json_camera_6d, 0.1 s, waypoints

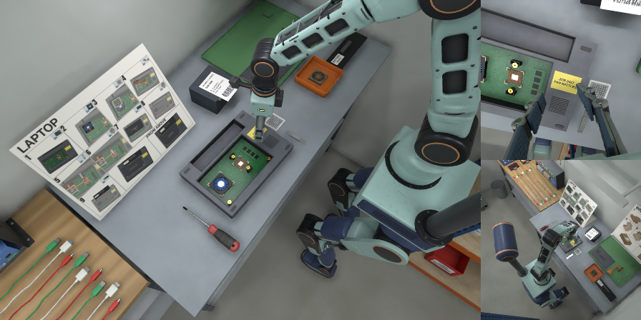R 61 -101 944, 0 45 89, 14 -88 44, 61. Base. Camera 884, 0 -45 -89
{"arm": {"position": [0.061, -0.101, 0.944], "rotation": [-0.989, -0.129, 0.066, 0.145, -0.884, 0.445], "gripper": 0.061}, "base": [0.000, 0.000, 0.000]}

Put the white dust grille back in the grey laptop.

{"arm": {"position": [0.091, -0.127, 0.957], "rotation": [-0.928, 0.334, -0.167, -0.373, -0.830, 0.415], "gripper": 0.061}, "base": [0.000, -0.001, 0.000]}
